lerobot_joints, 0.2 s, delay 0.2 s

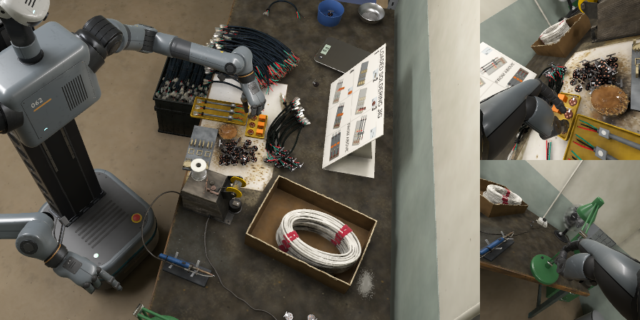R joints -6 64 -15 131 26 -49 41, 528 -266 955, 26 5 -96, 94 20 26, 0, tips 35 77 94, 30 110 120, 6 40 64, -13 37 60. L joints -21 43 24 98 68 -63 -32, 396 563 809, -3 -4 -100, -98 19 2, 5, tips 17 -29 123, 24 -57 124, 6 -44 75, -13 -40 66. Torso joints 677. Base. Camera 1079 -409 2322, -32 44 -84, 76 64 4
{"right_j1.pos": -5.6, "right_j2.pos": 63.8, "right_j3.pos": -15.4, "right_j4.pos": 131.4, "right_j5.pos": 25.5, "right_j6.pos": -48.6, "right_j7.pos": 40.9, "right_grip.pos": 0, "right_thumb_x.pos": 35.5, "right_thumb_y.pos": 77.3, "right_thumb_z.pos": 94.4, "right_index_x.pos": 29.6, "right_index_y.pos": 110.3, "right_index_z.pos": 120.5, "right_middle_x.pos": 5.6, "right_middle_y.pos": 40.3, "right_middle_z.pos": 64.4, "right_ring_x.pos": -13.0, "right_ring_y.pos": 37.4, "right_ring_z.pos": 59.6, "left_j1.pos": -20.6, "left_j2.pos": 43.3, "left_j3.pos": 24.2, "left_j4.pos": 98.1, "left_j5.pos": 68.0, "left_j6.pos": -63.1, "left_j7.pos": -31.9, "left_grip.pos": 5, "left_thumb_x.pos": 16.8, "left_thumb_y.pos": -28.9, "left_thumb_z.pos": 123.2, "left_index_x.pos": 24.4, "left_index_y.pos": -56.7, "left_index_z.pos": 124.1, "left_middle_x.pos": 5.6, "left_middle_y.pos": -43.6, "left_middle_z.pos": 74.6, "left_ring_x.pos": -13.1, "left_ring_y.pos": -40.4, "left_ring_z.pos": 66.3, "t1.pos": 677.5, "forward.pos": 0.0, "left.pos": 0.0, "turn_left.pos": 0.0}

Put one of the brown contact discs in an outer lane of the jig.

{"right_j1.pos": -5.7, "right_j2.pos": 63.8, "right_j3.pos": -15.3, "right_j4.pos": 131.4, "right_j5.pos": 25.5, "right_j6.pos": -48.6, "right_j7.pos": 40.9, "right_grip.pos": 0, "right_thumb_x.pos": 35.2, "right_thumb_y.pos": 77.5, "right_thumb_z.pos": 94.8, "right_index_x.pos": 29.8, "right_index_y.pos": 110.3, "right_index_z.pos": 119.9, "right_middle_x.pos": 5.6, "right_middle_y.pos": 40.7, "right_middle_z.pos": 64.7, "right_ring_x.pos": -12.8, "right_ring_y.pos": 37.1, "right_ring_z.pos": 59.6, "left_j1.pos": -14.0, "left_j2.pos": 46.6, "left_j3.pos": 20.6, "left_j4.pos": 90.4, "left_j5.pos": 75.2, "left_j6.pos": -65.9, "left_j7.pos": -48.0, "left_grip.pos": 0, "left_thumb_x.pos": 16.9, "left_thumb_y.pos": -34.7, "left_thumb_z.pos": 123.2, "left_index_x.pos": 24.4, "left_index_y.pos": -54.7, "left_index_z.pos": 123.6, "left_middle_x.pos": 5.6, "left_middle_y.pos": -43.6, "left_middle_z.pos": 74.2, "left_ring_x.pos": -13.1, "left_ring_y.pos": -40.4, "left_ring_z.pos": 65.9, "t1.pos": 677.5, "forward.pos": 0.0, "left.pos": 0.0, "turn_left.pos": 0.0}
